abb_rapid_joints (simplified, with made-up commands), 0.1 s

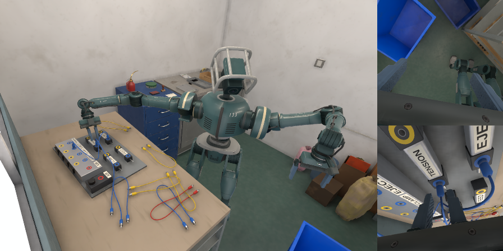R joints 73 87 -79 35 -53 96 73, 316 -692 87, 32 46 -82, -82 57 0, 24. L joints -11 116 23 103 117 -94 21, 381 412 242, 0 0 -100, 0 -100 0, 110. Torso joints 370. Base. Camera 1092 78 817, -83 -22 -52, -30 95 8
T_ROB_R: MoveAbsJ [72.9,87.4,-79.1,34.9,-52.5,96.4,72.9], v10, fine, tool0;
T_ROB_R: g_MoveTo 23.9;
T_ROB_L: MoveAbsJ [-11.1,116.1,22.7,102.7,117.2,-93.6,21.4], v10, fine, tool0;
T_ROB_L: g_MoveTo 110.0;
Set_torso [370.1];
Set_base [0.0,0.0,0.0];

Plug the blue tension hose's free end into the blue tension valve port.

T_ROB_R: MoveAbsJ [78.2,86.0,-75.6,30.1,-60.0,102.2,72.8], v300, fine, tool0;
Set_base [-0.2,-0.1,0.0];
